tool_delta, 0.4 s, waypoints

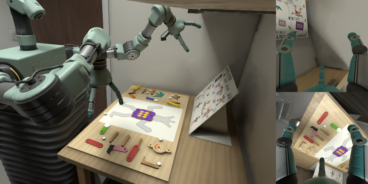R -134 340 583, 0 100 0, 23 0 97, 142, tips 0 -82 147, 71 41 147, -71 41 147. L 284 135 1000, 74 55 39, -53 11 84, 142, tips 0 82 147, 71 -41 147, -71 -41 147. Base. Camera 547, 2 44 90, 100 -4 0

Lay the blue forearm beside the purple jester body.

R500500500 L562493505515517534500 B500500500
